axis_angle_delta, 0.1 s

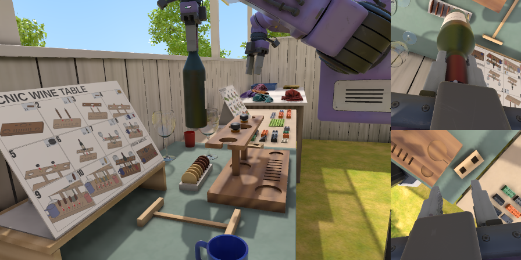R 433 -296 1125, 11 17 -98, 86 -51 0, 44. L 505 70 1215, 0 1 -100, -37 93 0, 29. Base. Camera 68 790 1153, 51 -83 -24, -86 -51 -5

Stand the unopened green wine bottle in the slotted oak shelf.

right position: -0.1 0.0 0.0; rotation: 0.71 -0.69 0.12 0.1
left position: -1.1 -4.1 1.4; rotation: 0.00 0.00 -1.00 11.5; gripper: 1.9
base: 0.0 0.0 0.0
